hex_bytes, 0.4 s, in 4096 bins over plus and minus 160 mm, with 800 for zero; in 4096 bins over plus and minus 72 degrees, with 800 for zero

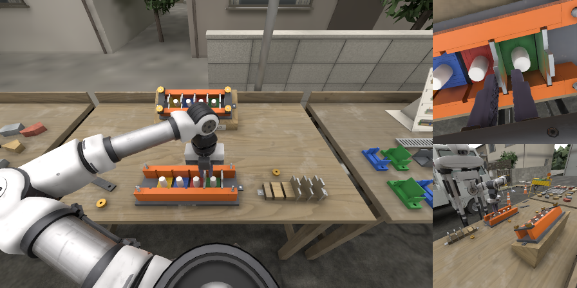R -34 471 332, 0 100 -1, 100 0 0, 16. Base. Head 0 45. Camera 571, 0 71 71, 100 0 0

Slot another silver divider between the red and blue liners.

7F7C0077F800800800CC0800800800800800
